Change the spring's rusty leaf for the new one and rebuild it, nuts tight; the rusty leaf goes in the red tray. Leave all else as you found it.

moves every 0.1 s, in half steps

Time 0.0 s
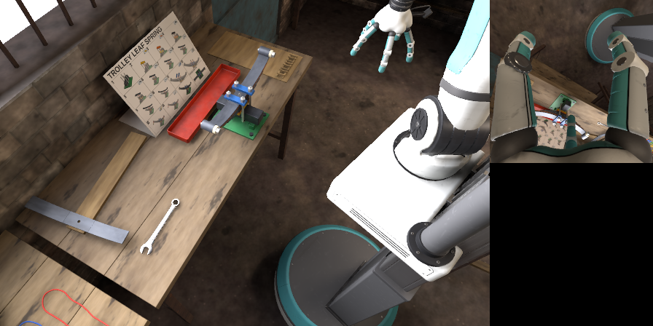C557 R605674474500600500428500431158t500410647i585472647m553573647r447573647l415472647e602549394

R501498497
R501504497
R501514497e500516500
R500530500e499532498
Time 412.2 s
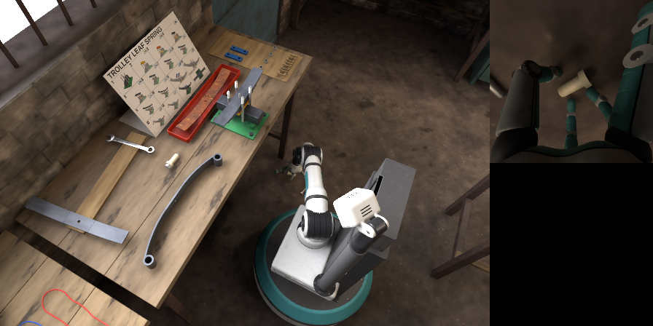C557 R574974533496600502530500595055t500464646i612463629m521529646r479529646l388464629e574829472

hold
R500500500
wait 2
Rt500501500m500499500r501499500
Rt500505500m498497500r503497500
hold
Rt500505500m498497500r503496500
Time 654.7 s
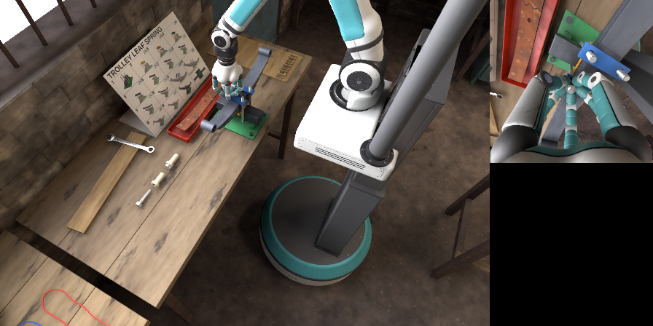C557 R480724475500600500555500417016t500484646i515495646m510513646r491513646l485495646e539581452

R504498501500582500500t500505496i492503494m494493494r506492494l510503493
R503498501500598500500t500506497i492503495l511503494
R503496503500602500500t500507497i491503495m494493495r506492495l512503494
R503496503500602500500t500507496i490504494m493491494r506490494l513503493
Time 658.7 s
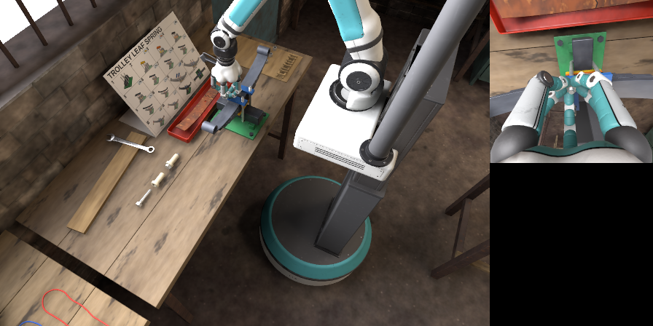C557 R480724475500600500600500499014t500486644i512493644m512509645r488510645l486494646e539581452

R507498502500544500500t501506496m485497493r507490493l512505493
hold
Rt501506496m484498493r508489492l514503492
hold
R503498501500500500500
Rt501506497i493510494m483498493r509489492l514502492
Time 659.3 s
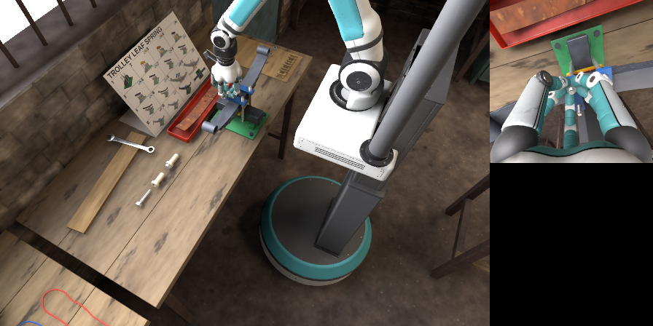C557 R479724475500600500599500487014t500486644i512494644m512510645r488511645l486495646e539581452

Rt501506498r508490493
hold
R503498501
Rt501505497r509489492
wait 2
Rt501504497i493507495m485495493r510490493
R506498500500500500500t500502499i497504498m494497497r505495497l507501497
R509498501t500500501i500501500m499500500r500499500l500500501
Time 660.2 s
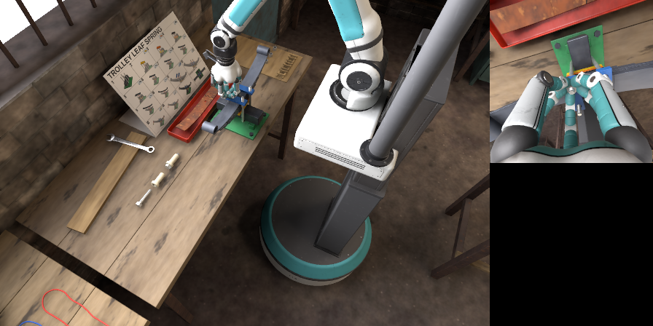C557 R479724475500600500599500487015t500486645i513494645m512510645r489512646l486495646e539581452

R509498501500498500500t500499500i501500500m500501500r499500500l499500500
R509498501500496500500m500502500r499501500
R506498500500496500500t500500499i501501499r500502500l499500499
R504500501500496500500t500500499i501501499m501502500r499502500l499500499
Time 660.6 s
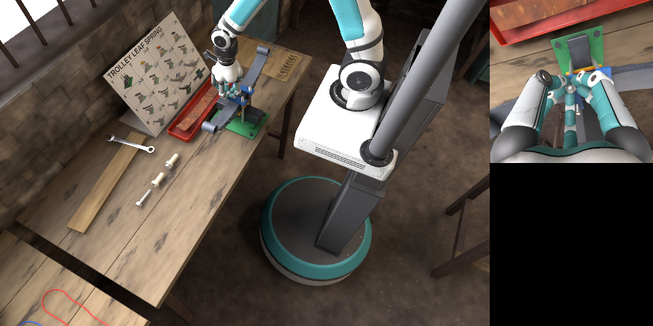C557 R480724475500600500600500490018t500483645i515493645m513511645r488513646l484494646e539581452

R504500501500496500500t500496499i505500499m503505500r497505500l495498499
Rt500493500i508499501m502506501r498505500l494498500
Rt500492501m501506501r499505501
Rt500495502i505499502m500505501r500504501
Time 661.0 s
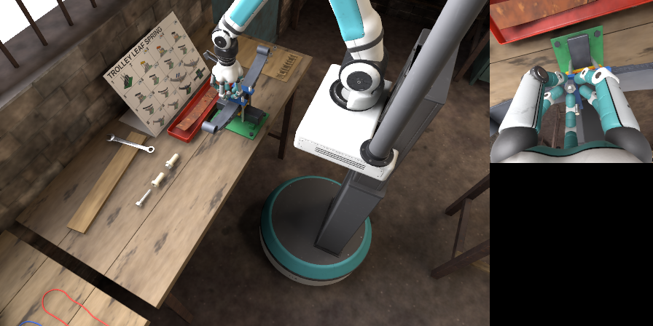C557 R480724475500600500600500491030t500476645i522493645m514517646r486518646l478493646e539581452

Rt500499502l498500501
hold
R503498501500490500500t500501500
R503498501500454500500
